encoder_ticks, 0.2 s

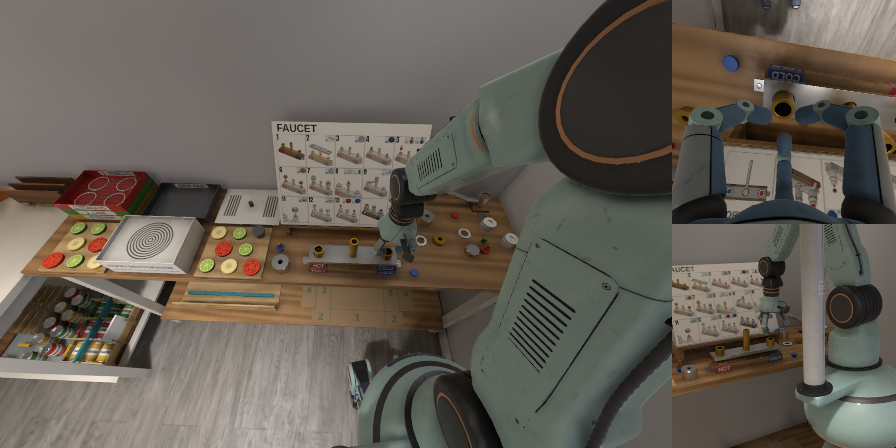R joints -2 13 131 0 30 -57, 343 15 103, -1 0 -100, 51 86 0, 29, tips 0 -23 132, 20 11 132, -20 12 132. Torso joints 289. Base. Camera 43 202 689, 56 -7 -82, -12 -99 0
2022,2193,3533,2045,2391,1399,29,0,-23,132,20,11,132,-20,12,132,289,0,0,2048

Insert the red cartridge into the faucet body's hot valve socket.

2022,2188,3532,2045,2397,1399,29,0,-22,132,20,10,132,-19,12,132,289,0,0,2048
